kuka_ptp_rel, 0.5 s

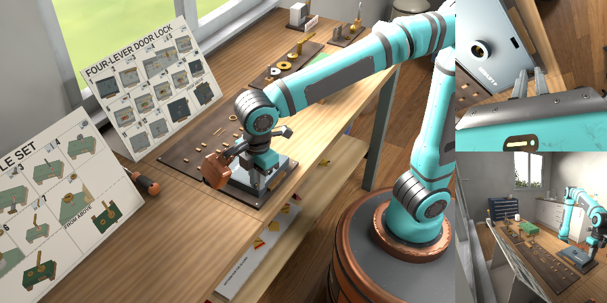R joints -66 -2 107 0 75 -20, 296 519 907, 0 -1 -100, -100 7 0, 16. Camera -285 1117 1737, 57 -50 -65, -69 -72 -5

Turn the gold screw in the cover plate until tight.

PTP_REL {A1 0.06, A2 0.00, A3 0.09, A4 0.09, A5 -0.19, A6 -58.09}
